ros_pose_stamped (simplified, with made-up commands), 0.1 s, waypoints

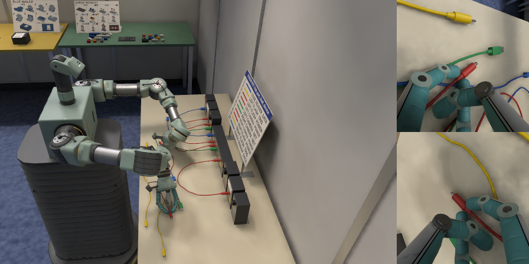R 438 -333 16, 13 -67 -73, -13 72 -68, 22, tips 0 28 102, 13 6 144, -13 5 145. L 422 123 17, -38 57 -73, -41 61 68, 20, tips 0 -28 102, 12 -6 147, -12 -5 145. Base. Camera 403 -1233 1127, 12 79 -60, 99 -13 4
right_pose: {position: {x: 0.4385, y: -0.3332, z: 0.0156}, orientation: {x: -0.084, y: 0.926, z: -0.366, w: 0.035}}
right_gripper: {position: 0.0219}
right_thumb: {thumb_x: 0.0000, thumb_y: 0.0284, thumb_z: 0.1024}
right_index: {index_x: 0.0133, index_y: 0.0063, index_z: 0.1444}
right_middle: {middle_x: -0.0127, middle_y: 0.0054, middle_z: 0.1454}
left_pose: {position: {x: 0.4221, y: 0.1227, z: 0.0171}, orientation: {x: 0.272, y: -0.890, z: -0.350, w: 0.105}}
left_gripper: {position: 0.0202}
left_thumb: {thumb_x: 0.0000, thumb_y: -0.0282, thumb_z: 0.1024}
left_index: {index_x: 0.0122, index_y: -0.0060, index_z: 0.1466}
left_middle: {middle_x: -0.0115, middle_y: -0.0050, middle_z: 0.1454}
base: {forward: 0.0000, left: 0.0000, turn_left: 0.000}

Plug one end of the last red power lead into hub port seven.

right_pose: {position: {x: 0.4378, y: -0.3329, z: 0.0140}, orientation: {x: -0.085, y: 0.929, z: -0.359, w: 0.032}}
right_gripper: {position: 0.0329}
right_thumb: {thumb_x: 0.0000, thumb_y: 0.0284, thumb_z: 0.1019}
right_index: {index_x: 0.0173, index_y: 0.0137, index_z: 0.1479}
right_middle: {middle_x: -0.0188, middle_y: 0.0129, middle_z: 0.1487}
left_pose: {position: {x: 0.4221, y: 0.1237, z: 0.0138}, orientation: {x: 0.268, y: -0.891, z: -0.350, w: 0.104}}
left_gripper: {position: 0.0059}
left_thumb: {thumb_x: 0.0000, thumb_y: -0.0281, thumb_z: 0.1026}
left_index: {index_x: -0.0053, index_y: 0.0011, index_z: 0.1355}
left_middle: {middle_x: 0.0018, middle_y: 0.0007, middle_z: 0.1388}
base: {forward: 0.0000, left: 0.0007, turn_left: 0.000}
